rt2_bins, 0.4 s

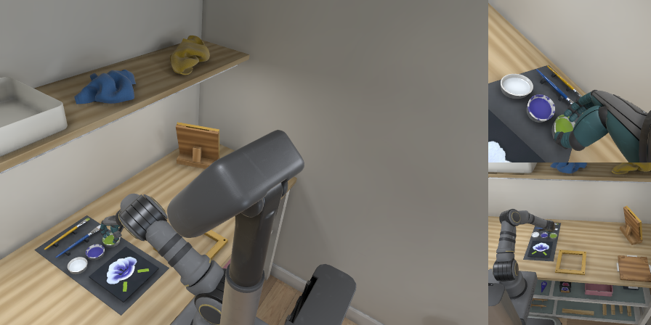R 590 -98 65, 6 11 -99, 100 2 6, 30, tips 13 18 104, 17 61 105, 3 61 105. Base. Camera -180 433 1049, 38 -72 -58, -84 -53 10

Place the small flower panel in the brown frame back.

0 68 107 127 115 171 127 160 128 128 128 128 128 128 128 128 128 128 128 128
